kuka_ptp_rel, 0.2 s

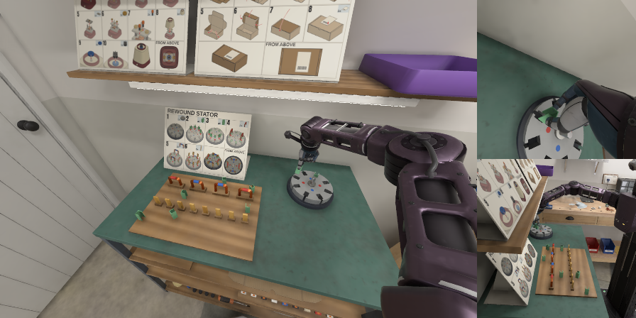R joints 103 43 -122 66 88 -65 69, 597 -335 970, -20 19 -96, 68 -68 -28, 6, tips 13 25 105, 13 51 105, 6 37 56, -9 35 50, -18 34 45. Torso joints 685. Base. Head -7 39. Camera 136 -14 1417, 77 -10 -63, -13 -99 0

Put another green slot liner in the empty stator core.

PTP_REL {A1 -1.67, A2 -0.13, A3 0.13, A4 -0.58, A5 -0.56, A6 1.33, A7 0.26}
GRIP(0.0)
